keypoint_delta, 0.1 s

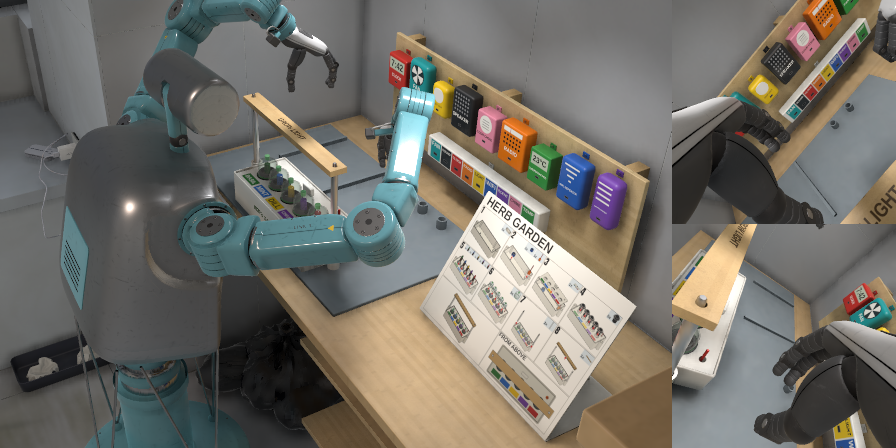R 125 915 1545, -1 100 0, -15 0 99, 44, tips 15 18 125, 24 76 126, 6 76 126. L -47 812 1741, 0 100 0, -94 0 -34, 75, tips 15 -1 125, 24 -91 125, 6 -91 126. Base. Camera 1193, 1 57 82, 100 -1 0

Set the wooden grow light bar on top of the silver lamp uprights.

done
